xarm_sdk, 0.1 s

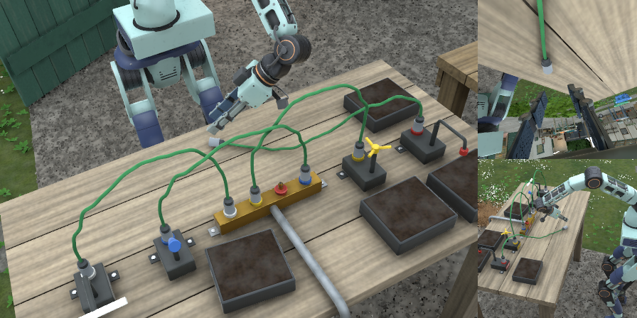R 502 -11 103, -34 -62 -71, 87 -48 1, 46. Base. Camera 1409 -306 900, -66 25 -71, 43 90 -9
arm.set_servo_cartesian([502.0, -11.4, 102.9, 179.6, 44.8, 60.7])
arm.set_gripper_position(282)
base.move(0.0, 0.0, 0.0)

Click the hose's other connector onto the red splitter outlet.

arm.set_servo_cartesian([497.6, -9.8, 82.9, 179.6, 44.9, 58.1])
